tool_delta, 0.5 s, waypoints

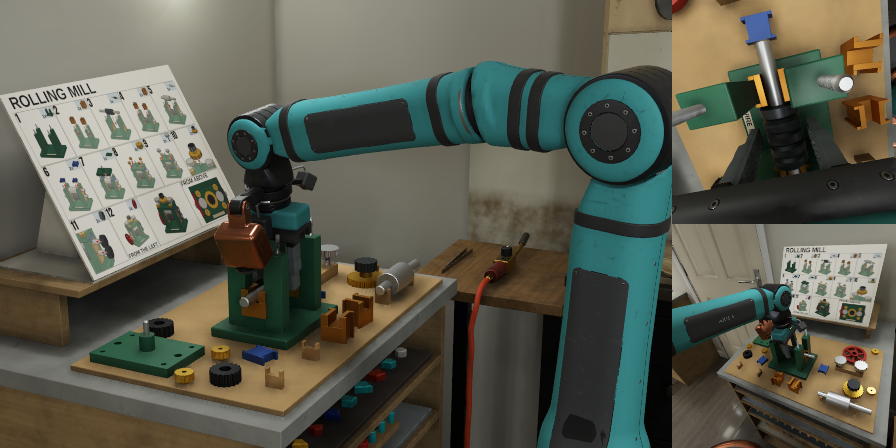R -93 491 1474, 5 99 12, 90 1 -44, 51. Camera 576, 0 27 96, 100 0 0

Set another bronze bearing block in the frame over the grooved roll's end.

R529526403500499500497
